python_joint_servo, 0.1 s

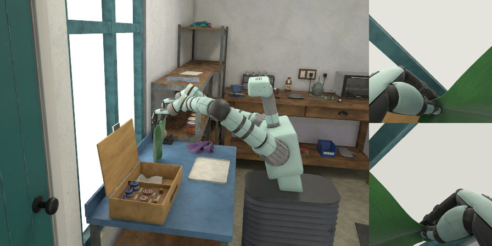R joints 101 49 -42 87 77 -108 81, 695 -151 288, 33 -8 -94, 94 0 33, 0, tips 10 35 105, 18 40 105, 3 40 105. L joints 142 46 -109 83 92 -60 96, 693 35 274, 33 -9 -94, -94 0 -33, 0, tips 11 -34 106, 19 -42 106, 2 -41 106. Torso joints 130. Base. Camera 290 1589 758, 16 -95 -28, -98 -17 3
right.servo_j([1.760, 0.862, -0.740, 1.521, 1.347, -1.880, 1.413])
right.gripper.move(0.000)
right.move_thumb(0.010, 0.035, 0.105)
right.move_index(0.018, 0.040, 0.105)
right.move_middle(0.003, 0.040, 0.105)
left.servo_j([2.476, 0.798, -1.899, 1.442, 1.605, -1.049, 1.675])
left.gripper.move(0.000)
left.move_thumb(0.011, -0.034, 0.106)
left.move_index(0.019, -0.042, 0.106)
left.move_middle(0.002, -0.041, 0.106)
torso.move(0.130)
base.move(0.000, 0.000, 0.000)

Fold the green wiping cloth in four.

right.servo_j([1.743, 0.897, -0.743, 1.620, 1.413, -1.956, 1.496])
right.move_thumb(0.015, 0.057, 0.095)
right.move_index(0.015, 0.025, 0.097)
right.move_middle(0.004, 0.033, 0.102)
left.servo_j([2.502, 0.831, -1.907, 1.543, 1.602, -1.080, 1.746])
left.move_thumb(0.015, -0.060, 0.095)
left.move_index(0.015, -0.026, 0.098)
left.move_middle(0.004, -0.032, 0.101)
